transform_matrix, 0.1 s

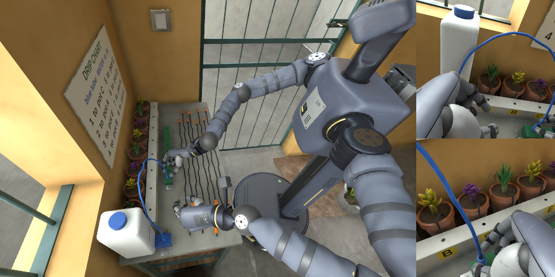R 627 204 68, 26 58 -77, 91 -41 0, 10, tips 15 29 124, 15 64 125, 7 43 73, -10 40 65, -22 39 58. L 522 352 171, 44 -62 -65, -81 -58 0, 9, tips 15 -30 124, 16 -64 125, 6 -44 74, -10 -41 66, -22 -39 59. Base. Camera 445 584 751, 5 -66 -75, -99 -14 6
right matrix: 0.318 0.911 0.263 0.627 0.704 -0.413 0.578 0.204 0.635 0.001 -0.773 0.068; gripper: 0.010; thumb: 0.015 0.029 0.124; index: 0.015 0.064 0.125; middle: 0.007 0.043 0.073; ring: -0.010 0.040 0.065; little: -0.022 0.039 0.058
left matrix: 0.379 -0.813 0.442 0.522 -0.527 -0.583 -0.619 0.352 0.760 0.001 -0.649 0.171; gripper: 0.009; thumb: 0.015 -0.030 0.124; index: 0.016 -0.064 0.125; middle: 0.006 -0.044 0.074; ring: -0.010 -0.041 0.066; little: -0.022 -0.039 0.059
base: 0.000 0.000 0.000

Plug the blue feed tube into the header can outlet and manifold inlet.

right matrix: 0.317 0.911 0.264 0.627 0.704 -0.413 0.577 0.204 0.635 0.003 -0.773 0.069; gripper: 0.006; thumb: 0.015 0.032 0.124; index: 0.015 0.061 0.125; middle: 0.007 0.044 0.074; ring: -0.010 0.040 0.066
left matrix: 0.381 -0.813 0.441 0.522 -0.527 -0.583 -0.619 0.353 0.760 0.004 -0.650 0.171; middle: 0.006 -0.043 0.074; ring: -0.010 -0.041 0.065; little: -0.021 -0.039 0.059
